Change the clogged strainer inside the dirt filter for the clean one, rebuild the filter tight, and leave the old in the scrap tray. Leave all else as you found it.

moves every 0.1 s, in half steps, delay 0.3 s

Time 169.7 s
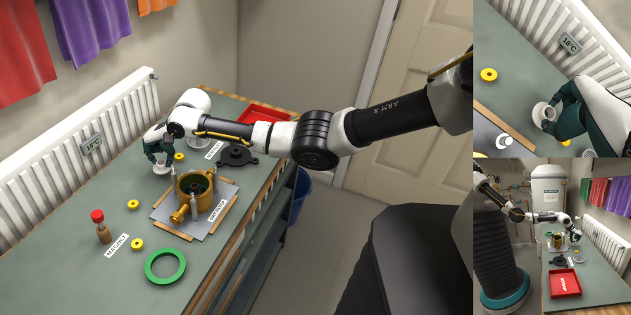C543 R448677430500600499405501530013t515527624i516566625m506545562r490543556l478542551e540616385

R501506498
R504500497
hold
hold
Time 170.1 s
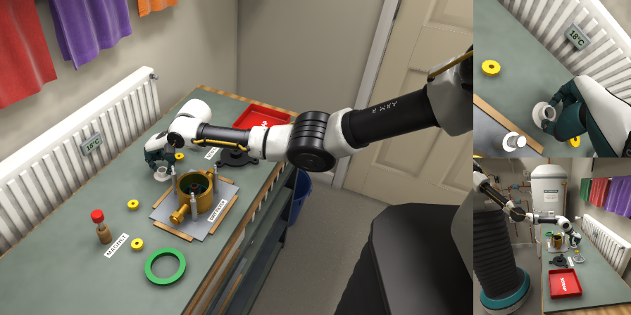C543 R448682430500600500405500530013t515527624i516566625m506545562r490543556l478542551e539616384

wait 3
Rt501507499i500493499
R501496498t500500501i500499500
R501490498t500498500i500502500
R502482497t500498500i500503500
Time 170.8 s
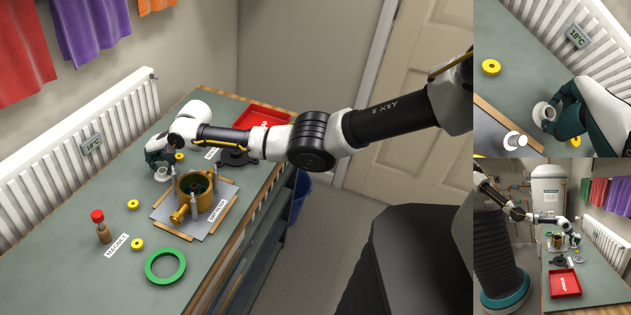C543 R448682430500600500405500530014t515527624i515567625m506545562r490543556l478542551e539616384

R504466497t500499499i500502500
R504450497
R503436499t500498500m500499505r500499502l500500502
R505428496500498500500i500501500m500499506r500498506l500499503
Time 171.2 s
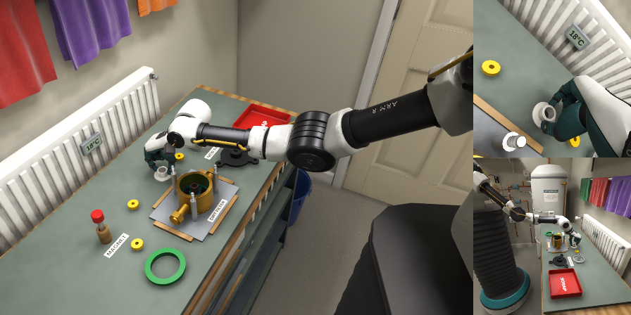C543 R448680430500600500405500530017t515525624i515569625m506545562r490543556l478542551e540616384

R516424484500496500500m500500506r500499504
R533424466500494500500m500500506l501498505
R555432446500490500500m500500502r500498504l500499503
R571442430500486500500m500500502l500500503
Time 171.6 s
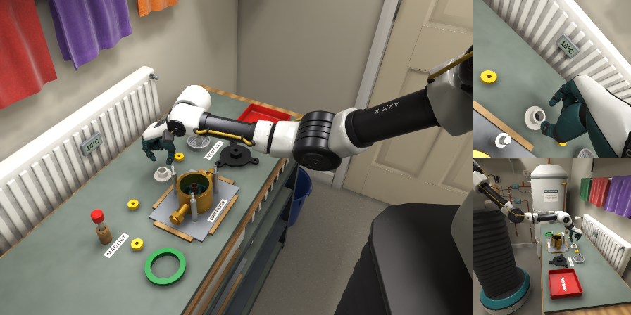C543 R449668430500600500405500530019t514523624i515570625m506544567r490541560l478541554e545618387

R582456418498484499500m500500502l500500502
R587470413498484499500r500500502
R575490423498486499500m500500502
R558508441498488499500r500501501l501500501
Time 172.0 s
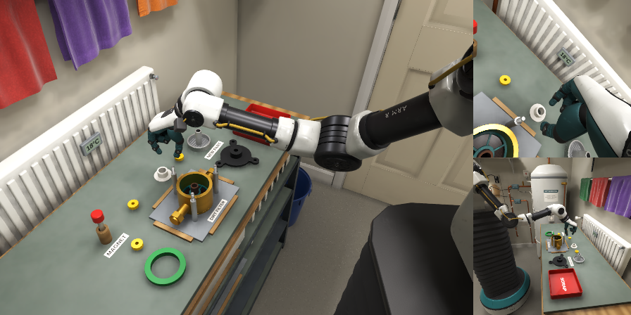C543 R460656419499600501403499523020t514523624i515571625m507544571r490539564l478540558e562624392

R534526464m500500501r500501501
R514540483l501499501
R501544494
R499538497
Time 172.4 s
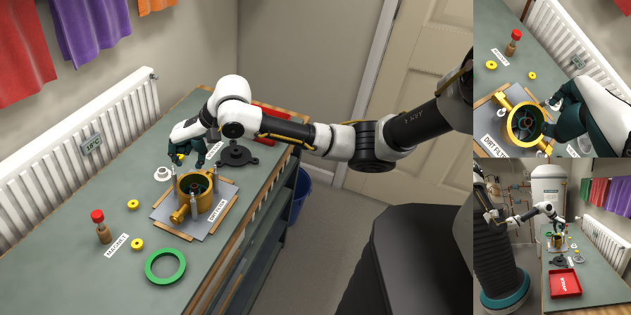C543 R474655406500600500401499514019t514523624i515571625m507544573r490540566l479540559e575627392

R501524498
R501508498
hold
hold
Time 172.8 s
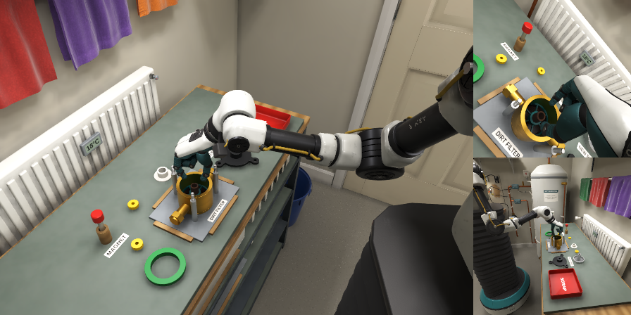C543 R474663405500600500401500514019t514523624i515571625m507544574r490540566l479539560e576629389

R499502497t501502500i500499500
R499508497500498500500t501507499i500494499m500500499r500500499l500500499
R499518497t501503500i500497500m500500501
R501522498502500501500t500499500i499500500r499500500l500501500
